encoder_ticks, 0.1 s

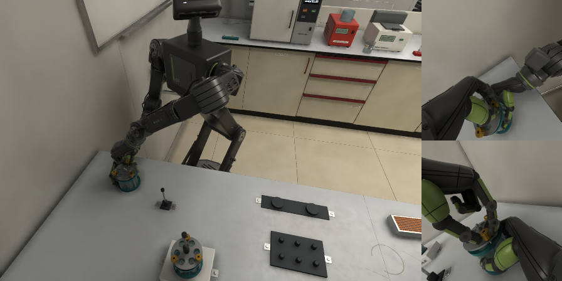R joints 14 8 -40 94 -4 -23 90, 515 86 37, 30 88 -36, 95 -28 12, 72, tips 15 10 125, 21 104 125, 4 91 126, -13 93 122, -27 93 108. L joints 115 28 -136 106 84 -19 30, 484 60 101, 0 0 -100, -61 79 0, 10, tips 16 -33 124, 24 -58 125, 6 -58 124, -10 -42 56, -22 -41 51. Torso joints 450. Base. Camera 726 740 824, -54 -49 -69, -68 73 1
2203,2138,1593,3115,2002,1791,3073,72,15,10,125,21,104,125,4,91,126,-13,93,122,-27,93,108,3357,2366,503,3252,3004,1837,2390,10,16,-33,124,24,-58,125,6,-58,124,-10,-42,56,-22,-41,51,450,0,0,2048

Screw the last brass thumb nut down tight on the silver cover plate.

2201,2135,1594,3112,1996,1792,3071,57,14,35,122,22,92,128,3,81,124,-13,91,122,-27,93,108,3288,2413,594,3210,3206,1782,2040,0,16,-45,120,22,-53,123,6,-54,123,-10,-44,55,-22,-42,51,451,0,0,2048
